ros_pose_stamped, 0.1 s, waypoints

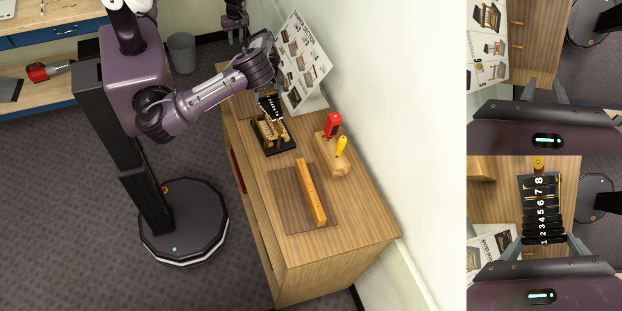R 494 29 195, 1 -1 -100, -100 -6 -1, 88. L 447 334 260, 0 0 -100, -100 -6 0, 33. Base. Camera 149 -869 1229, 11 54 -83, 96 -26 -4
right_pose: {position: {x: 0.4943, y: 0.0290, z: 0.1955}, orientation: {x: 0.729, y: -0.684, z: 0.006, w: 0.001}}
right_gripper: {position: 0.0876}
left_pose: {position: {x: 0.4475, y: 0.3343, z: 0.2604}, orientation: {x: 0.729, y: -0.685, z: -0.001, w: 0.000}}
left_gripper: {position: 0.0333}
base: {forward: 0.0000, left: 0.0000, turn_left: 0.000}

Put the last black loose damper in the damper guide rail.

right_pose: {position: {x: 0.4939, y: 0.0289, z: 0.1922}, orientation: {x: 0.730, y: -0.684, z: 0.003, w: 0.003}}
right_gripper: {position: 0.0823}
left_pose: {position: {x: 0.4474, y: 0.3343, z: 0.2604}, orientation: {x: 0.726, y: -0.688, z: 0.001, w: -0.002}}
base: {forward: -0.0006, left: 0.0002, turn_left: 0.000}
